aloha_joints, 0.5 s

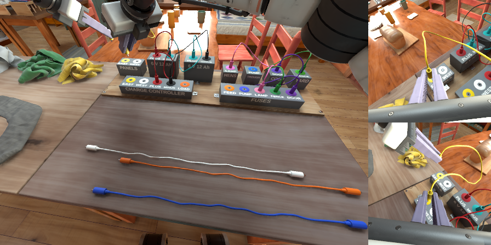R joints 111 -6 -99 56 -84 50 24, 637 189 192, 54 49 -69, 68 -74 1, 13. L joints 109 36 -103 45 -58 55 -35, 761 289 195, 64 -37 -67, -58 -81 -11, 13. Torso joints 212. Base. Head 0 49. Camera 148 0 378, 66 0 -75, 0 -100 0
[1.897, 0.631, -1.800, 0.788, -1.017, 0.959, -0.612, 0.10, 1.945, -0.106, -1.723, 0.972, -1.467, 0.866, 0.424, 0.10, 0.212, 0.000, 0.000, 0.000, 0.002, 0.850]

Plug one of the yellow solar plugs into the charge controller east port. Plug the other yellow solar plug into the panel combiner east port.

[1.698, 0.671, -1.750, 0.868, -0.986, 0.621, -0.540, 0.00, 1.818, -0.126, -1.948, 1.059, -1.861, 0.477, 0.853, 0.00, 0.212, 0.000, 0.000, 0.000, 0.001, 0.850]
